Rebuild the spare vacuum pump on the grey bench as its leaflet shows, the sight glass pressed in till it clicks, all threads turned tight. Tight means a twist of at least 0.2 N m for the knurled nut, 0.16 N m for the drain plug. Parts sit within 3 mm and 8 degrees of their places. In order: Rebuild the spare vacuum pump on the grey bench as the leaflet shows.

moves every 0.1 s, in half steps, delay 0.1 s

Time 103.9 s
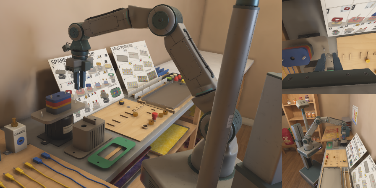C521 R441595500500600500553500584020e521519466

R444460414498496499500
R444474414
R448486416500496500500
R454500426
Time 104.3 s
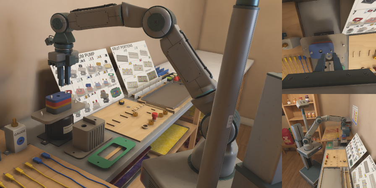C521 R430589482500600499552500586020e515521459

R462514441500498500500
R475524461
R487528480
R496520494
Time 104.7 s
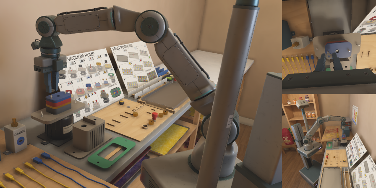C521 R424593473501600500551500586020e510524456

R500510500499498502500
hold
hold
R500504500
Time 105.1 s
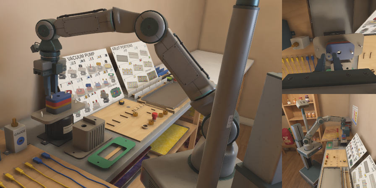C521 R424595473500600499550501587020e510524457

R500510500
R500512500
R500512500
R502514501
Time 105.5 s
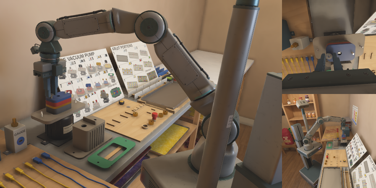C521 R424597473500600499550501587020e510524457

R502516501
R500510500
R500504500
hold
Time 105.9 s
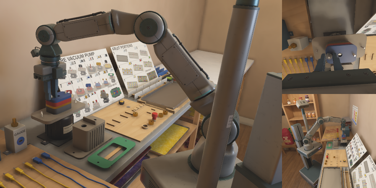C521 R424599473500600499550501587020e510524457

hold
R500498500500500500510
hold
hold
hold
